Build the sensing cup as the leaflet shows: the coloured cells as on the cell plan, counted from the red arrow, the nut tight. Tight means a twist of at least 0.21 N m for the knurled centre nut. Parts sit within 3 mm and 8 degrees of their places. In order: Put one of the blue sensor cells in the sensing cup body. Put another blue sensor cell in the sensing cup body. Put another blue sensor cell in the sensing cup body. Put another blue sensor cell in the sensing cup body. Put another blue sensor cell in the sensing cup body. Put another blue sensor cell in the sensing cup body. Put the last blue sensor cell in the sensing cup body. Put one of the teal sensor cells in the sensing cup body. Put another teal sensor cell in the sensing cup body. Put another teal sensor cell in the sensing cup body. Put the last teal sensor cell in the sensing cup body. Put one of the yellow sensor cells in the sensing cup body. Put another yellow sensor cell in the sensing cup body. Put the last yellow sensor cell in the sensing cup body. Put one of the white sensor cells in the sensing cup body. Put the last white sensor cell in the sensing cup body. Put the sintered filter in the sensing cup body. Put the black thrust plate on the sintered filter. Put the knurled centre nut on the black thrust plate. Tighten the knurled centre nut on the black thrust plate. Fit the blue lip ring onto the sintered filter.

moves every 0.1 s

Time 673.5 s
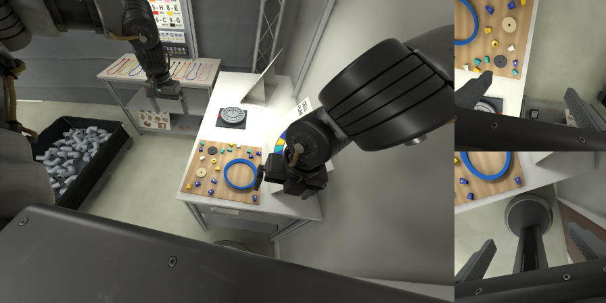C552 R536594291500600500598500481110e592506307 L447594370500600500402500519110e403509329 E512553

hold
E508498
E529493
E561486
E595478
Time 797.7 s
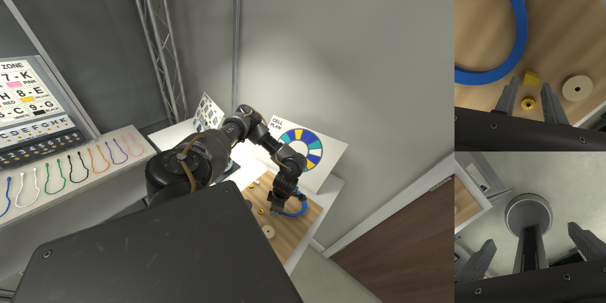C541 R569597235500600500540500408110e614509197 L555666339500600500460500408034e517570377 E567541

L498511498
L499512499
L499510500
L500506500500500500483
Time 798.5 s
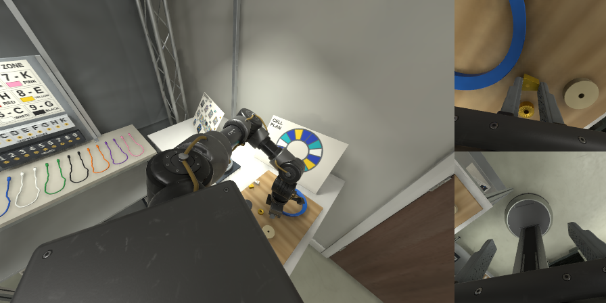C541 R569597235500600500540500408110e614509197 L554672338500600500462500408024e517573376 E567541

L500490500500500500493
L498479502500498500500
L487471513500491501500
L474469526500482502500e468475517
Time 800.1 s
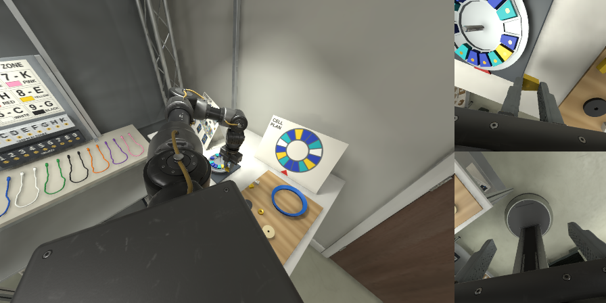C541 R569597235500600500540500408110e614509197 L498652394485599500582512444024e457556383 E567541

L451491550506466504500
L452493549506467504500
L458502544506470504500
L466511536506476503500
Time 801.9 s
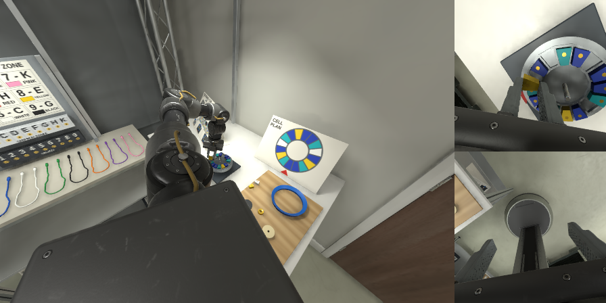C541 R569597235500600500540500408110e614509197 L475656419479598500598521499024e453557382 E567541

L500511500501499500500
L500513500
L501509500
L503505500
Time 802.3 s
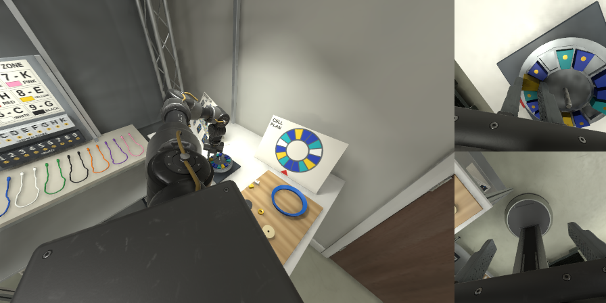C541 R569597235500600500540500408110e614509197 L475660419479598501598521500024e455558382 E567541

L505502500500500498500
L504503500500500493500
L501503500499500488500
L499502500500500485500
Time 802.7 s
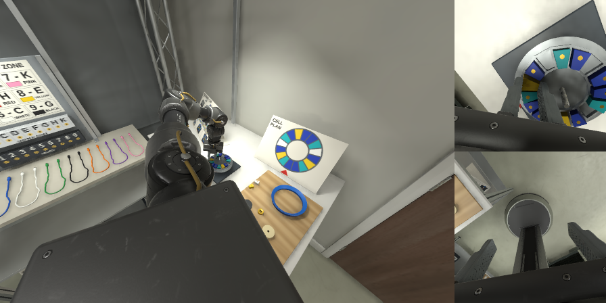C541 R569597235500600500540500408110e614509197 L475661419486599500599514500024e451557382 E567541

L499502500500501486500
L499501500500501491500
hold
L500501500500500499500
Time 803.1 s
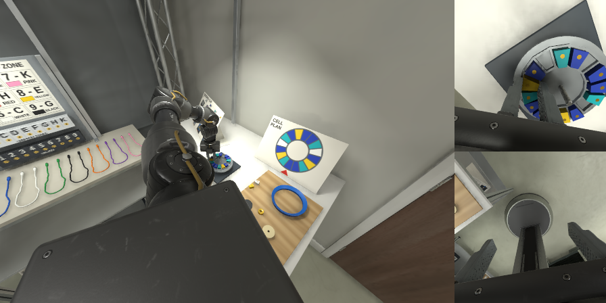C541 R569597235500600500540500408110e614509197 L475661419500600500600500499024e445555379 E567541

hold
hold
hold
L500501500500500500510
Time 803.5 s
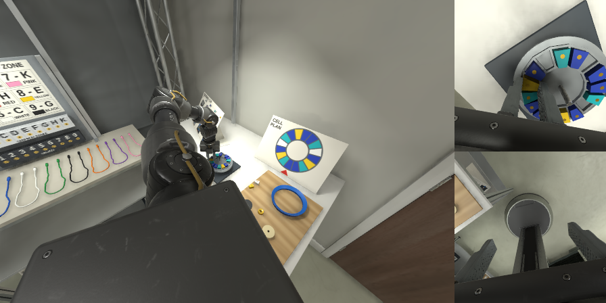C541 R569597235500600500540500408110e614509197 L475661419500600501600500499024e445555379 E567541

L500501500500500500506
hold
hold
L500494500
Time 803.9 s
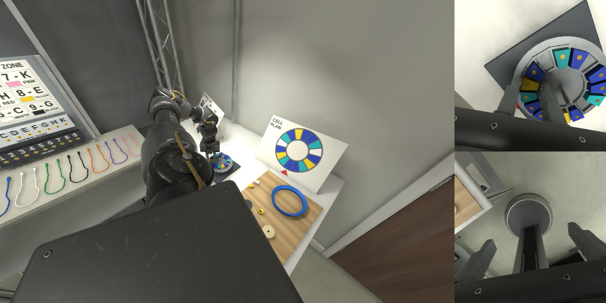C541 R569597235500600500540500408110e614509197 L475661419500600500600500499030e445555379 E567541

L501484499
L510477493500498500504
L524477482500495500500
L540485471500492501500
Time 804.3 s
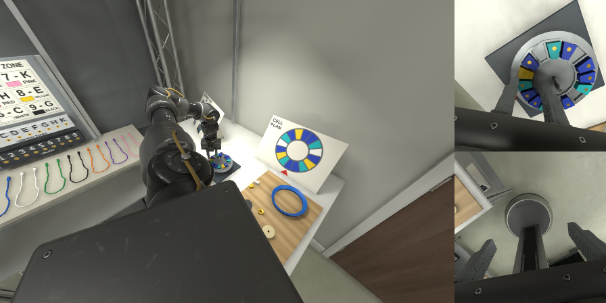C541 R569597235500600500540500408110e614509197 L479655416500600501600500502034e443553378 E567541

L550495464500489501500
L555503461499488500500
L556507460499488500500
L555507460499488500500
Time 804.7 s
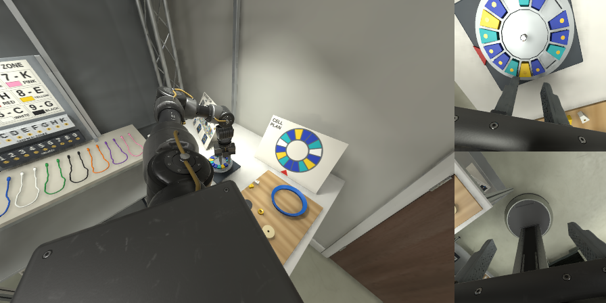C541 R569597235500600500540500408110e614509197 L499654402500600500599500517034e450555381 E567541

L555506460500488500500
L555506460500488499500e544510509
L555506460500488500500
L551510463500489500500
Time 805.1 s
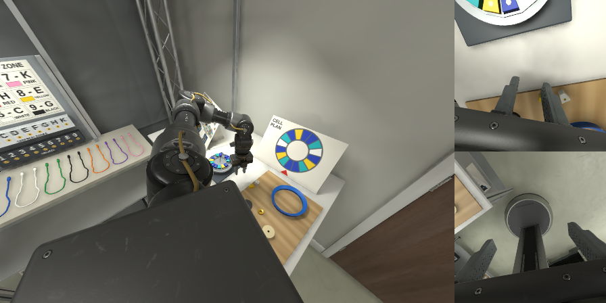C541 R569597235500600500540500408110e614509197 L521657387500600500595500533034e467560385 E567541

L543517469500491500500
L529522478500494500500
L515522489
L504516496
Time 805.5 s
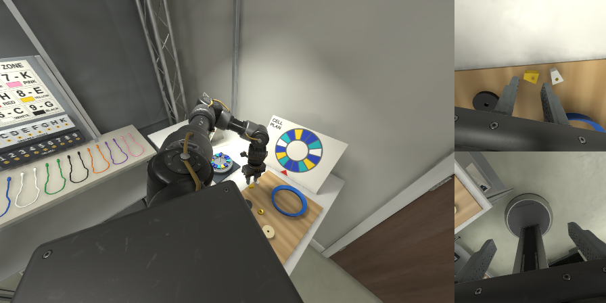C541 R569597235500600500540500408110e614509197 L533664378499600501591501541034e481566385 E567541

hold
hold
L500500500
hold
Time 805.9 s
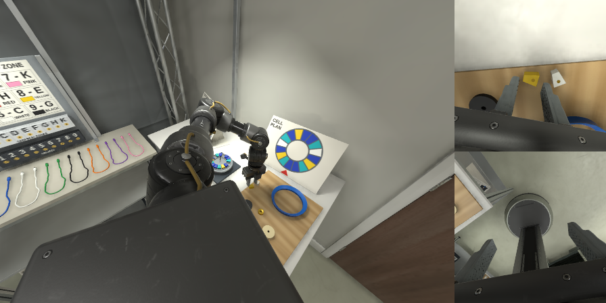C541 R569597235500600500540500408110e614509197 L533666378500600501591500541034e482567385 E567541

L500501500
L500504500499500499500
L501508500
L501511500
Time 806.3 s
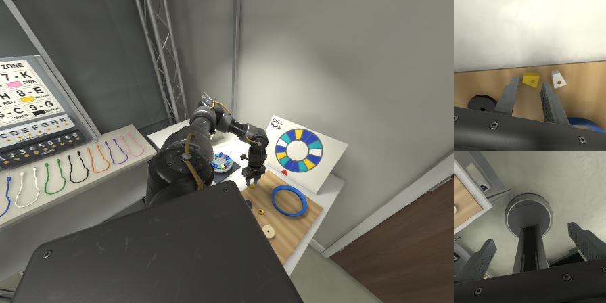C541 R569597235500600500540500408110e614509197 L533667378500600500591500541034e482567385 E567541

L501512499
L500510499
L500506500500500500483
hold
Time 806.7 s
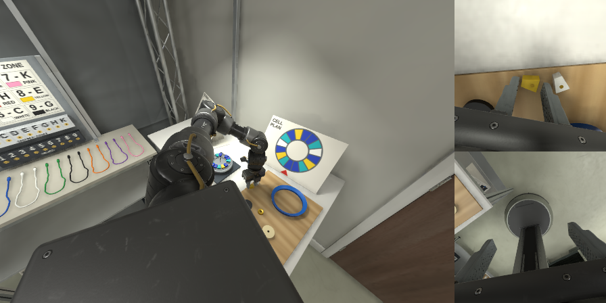C541 R569597235500600500540500408110e614509197 L534672378500600500591500541034e483569384 E567541

hold
hold
L500498500
L500490500500500500493
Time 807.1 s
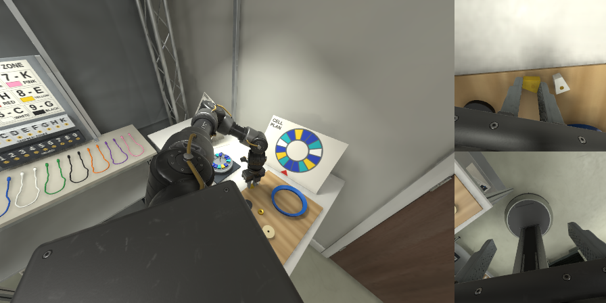C541 R569597235500600500540500408110e614509197 L534672378500600500591500541024e483569384 E567541

L499478501
L495463507501497500500
L488454515502493499500
L477461531503487498500
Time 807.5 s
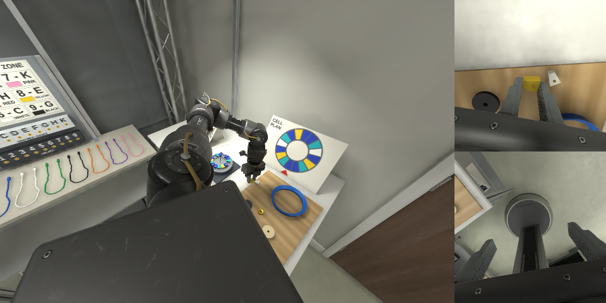C541 R569597235500600500540500408110e614509197 L532660381501600501590499544024e477564385 E567541

L467474545504482498500
L460487554504479497500
L459491556505478496500
L459493556505478496500
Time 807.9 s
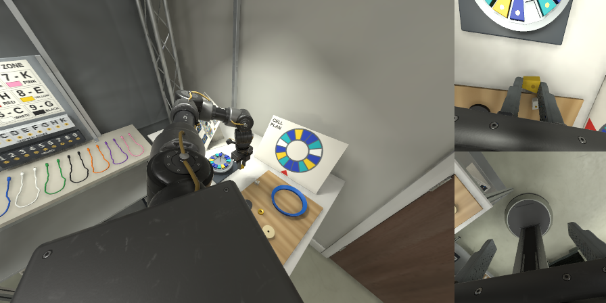C541 R569597235500600500540500408110e614510197 L520652396503600506578494563024e461558384 E567541

L459492556505478495500
L459493555505478495500
L460494555505478495500
L464502549505480495500
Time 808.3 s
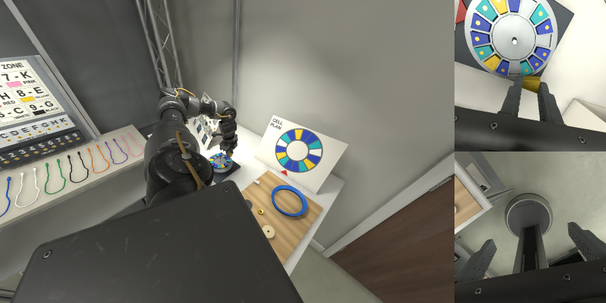C541 R569597235500600500540500408110e614510197 L502649420507599514552484584024e451555381 E567541

L471511540504484495500
L483518523502491497500
L493518510501496499500
L500512501
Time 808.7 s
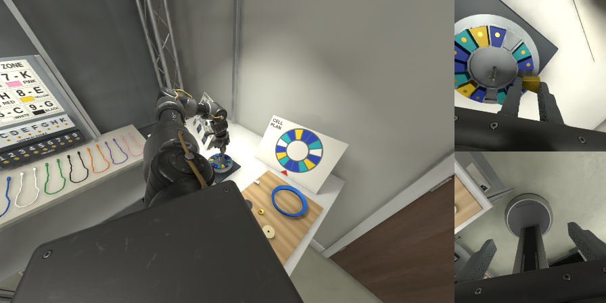C541 R569597235500600500540500408110e614509197 L494654431509598518538480590024e450556381 E567541

hold
hold
hold
hold
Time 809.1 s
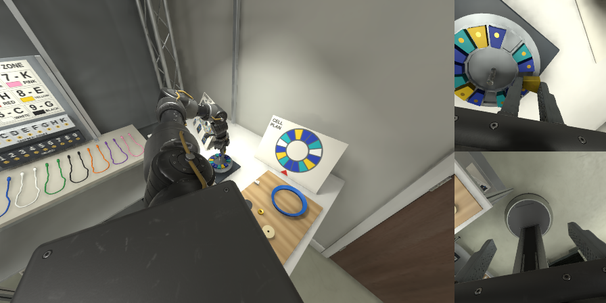C541 R569597235500600500540500408110e614510197 L494656431509598519538479590024e450556381 E567541

L500506500
L501511500
L501513499
L501510499
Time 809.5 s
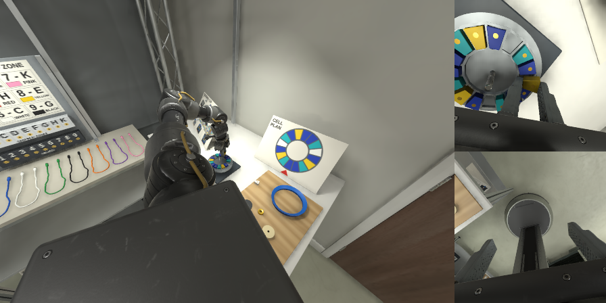C541 R569597235500600500540500408110e614509197 L494659431509598519538479590024e452557381 E567541

L499506497
L498502496499501501500
L498503497494501503500
L500503500489500505500
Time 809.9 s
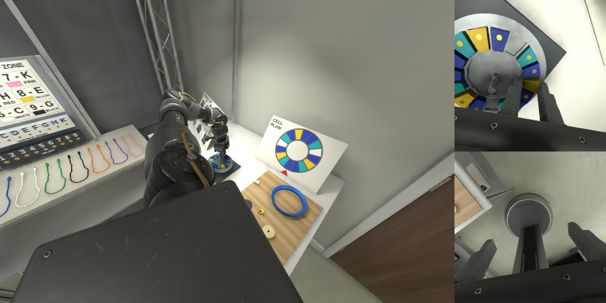C541 R569597235500600500540500408110e614510197 L494661430508598518539480590024e453558382 E567541

L501503501487500507500
L501503502488500506500
L501502501492500504500
hold
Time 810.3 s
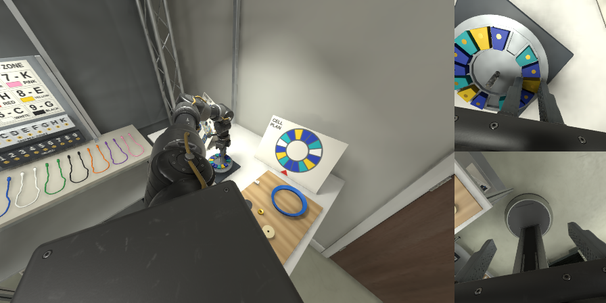C541 R569597235500600500540500408110e614509197 L494661431501600500540499592024e465563384 E567541

hold
hold
L500501500500500500510
L500501500500500500506
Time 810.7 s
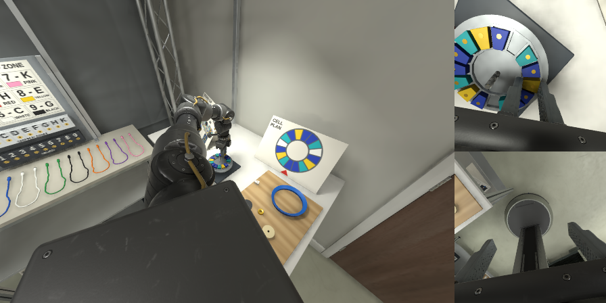C541 R569597235500600500540500408110e614510197 L494661431500600500540500592024e466563384 E567541

hold
hold
L500495500
L501485499
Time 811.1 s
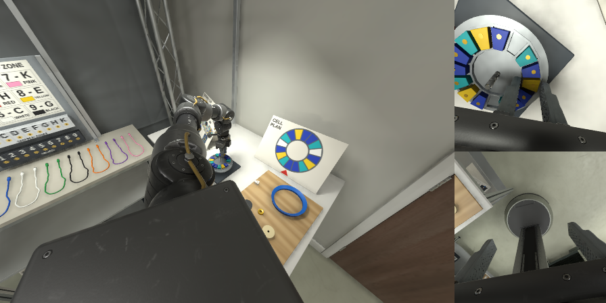C541 R569597235500600500540500408110e614510197 L494661430500600500540500592030e465563384 E567541

L505478488500499500504
L511478468500498500500
L516486449500497500500
L519495438500497500500
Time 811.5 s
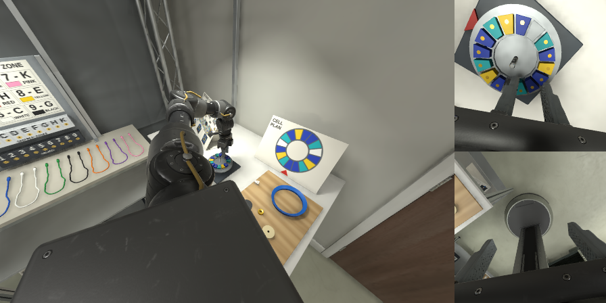C541 R569597235500600500540500408110e614510197 L498654420500600501538499593034e457558383 E567541

L521504434499497500500
L523508433499496500500
L524509432499496500500
L523508432499496500500
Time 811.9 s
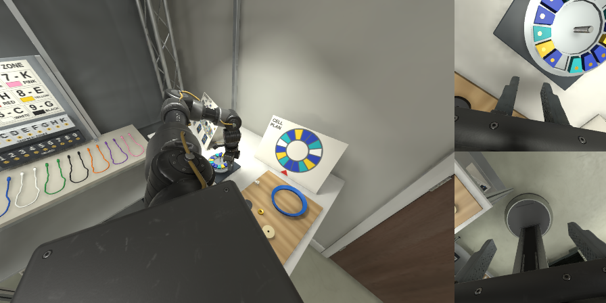C541 R569597235500600500540500408110e614509197 L506656396500600501533499594034e454557382 E567541

L522507431499497500500
L523507431499497500500e525512505
L523508431499497500500e535515505
L523508432499496500500e544517504
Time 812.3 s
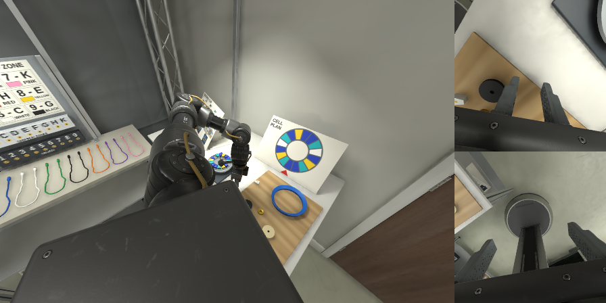C541 R569597235500600500540500408110e614509197 L515658369500600501529499596034e464562384 E567541

L522508433499496500500
L522507433499496500500
L522507436500497500500e565524495
L520507440500497500500e572516491
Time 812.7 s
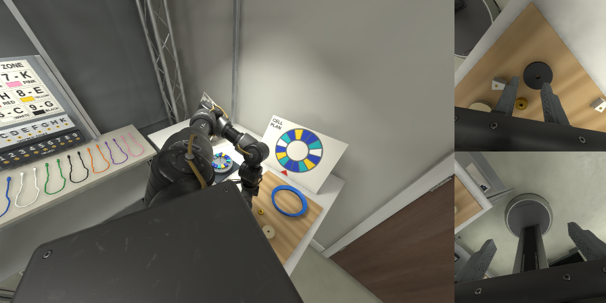C541 R569597235500600500540500408110e614509197 L524662344500600500524500597034e485571384 E567541

L516509454e562508490
L509512473
L503512488499499500500
L499508497
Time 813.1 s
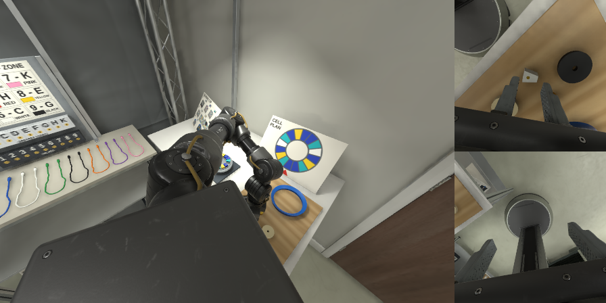C541 R569597235500600500540500408110e613509198 L528666332500600500522500597034e501574381 E567541

hold
L500500500500500500500
hold
hold
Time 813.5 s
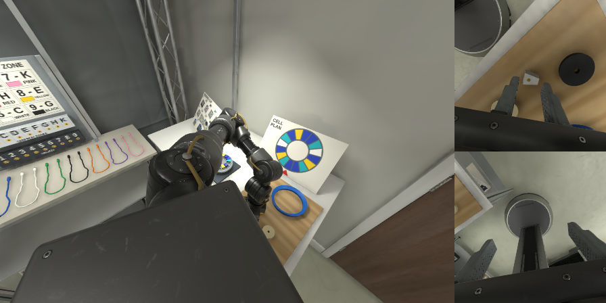C541 R569597235500600500540500408110e614509197 L528666331500600500522500598034e502575381 E567541

L501504501
L501508503500499500500
L501512502
L501511501
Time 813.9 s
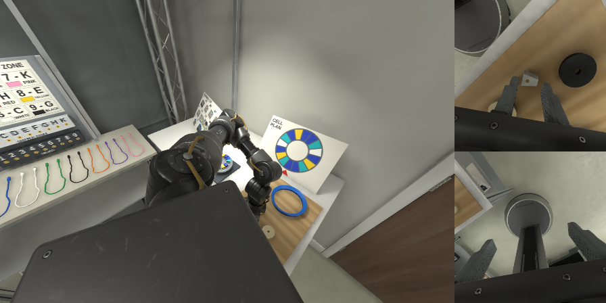C541 R569597235500600500540500408110e614509197 L529669332500600500521500598034e501576380 E567541

L501509500
L500506500500500500483
hold
hold
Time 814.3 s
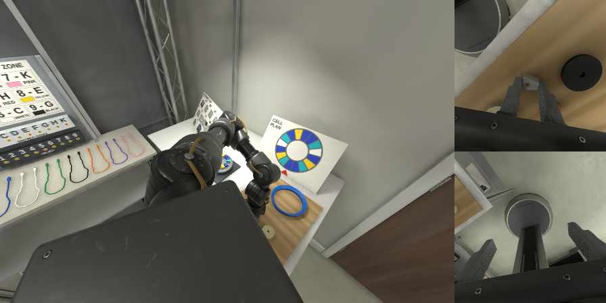C541 R569597235500600500540500408110e614509197 L529672332500600500521500598025e501578380 E567541

hold
L500499500
L500490500500500500493
L499480502500501500500
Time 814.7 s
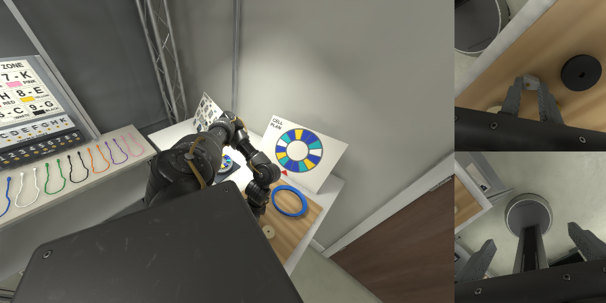C541 R569597235500600500540500408110e614509197 L529671332500600500521500598024e501577380 E567541

L493471514501509501500
L485469529502518502500e475468512
L477476545502528503500e456465514
L472485555502535503500e443469511
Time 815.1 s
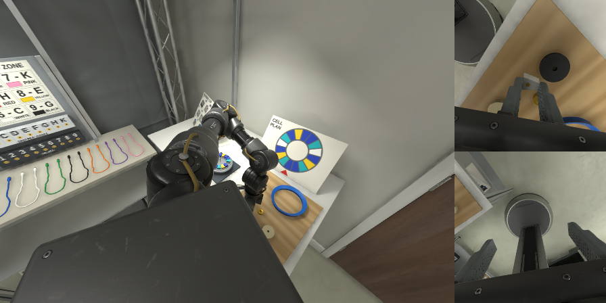C541 R569597235500600500540500408110e614509197 L524660341499600502541499591024e491567384 E567541

L469491561501538504500
L469492562501539504500
L469492561502539505500
L469491561502540504500
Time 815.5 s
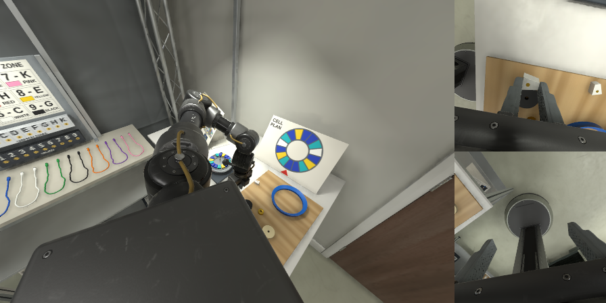C541 R569597235500600500540500408110e614509197 L514657362495600504576501565024e468559385 E567541

L470491560501539505500
L469492561500539505500
L470492561500540506500
L469492561500540506500
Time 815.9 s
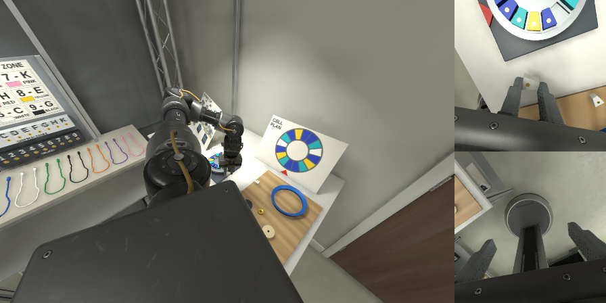C541 R569597235500600500540500408110e614509197 L501654385492599507598506519024e453556382 E567541

L470491561500539506500
L470491561500539507500
L470491561500539507500
L470494559499538508500
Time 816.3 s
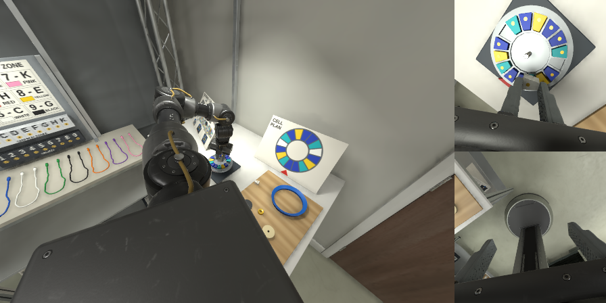C541 R569597235500600500540500408110e614509197 L488650411488599512591515462024e448554380 E567541

L474502553499534507500
L480512542499527506500
L488518526500517504500
L496518511
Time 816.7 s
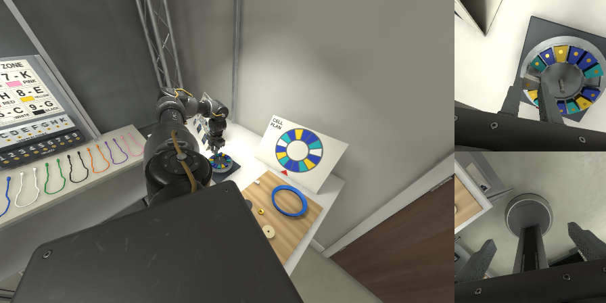C541 R569597235500600500540500408110e614509197 L479653428486598514570520431024e451555381 E567541

L500512502501503500500
hold
hold
hold
